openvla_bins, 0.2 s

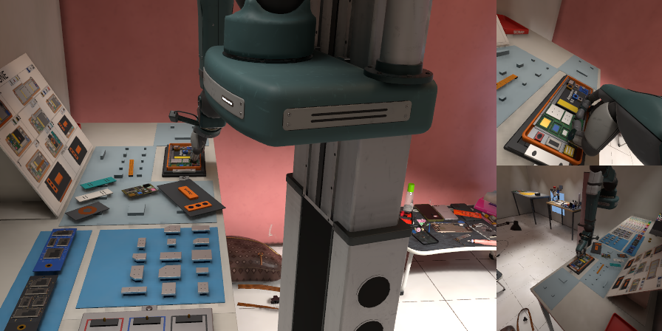R -142 -10 1375, -27 88 38, 1 -39 92, 0, tips 18 35 107, 20 55 109, 7 45 63. Base. Camera 527, 3 -93 -38

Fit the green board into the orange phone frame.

128 129 129 128 128 128 0 128 128 128 128 128 128 128 128 128 128 128 128
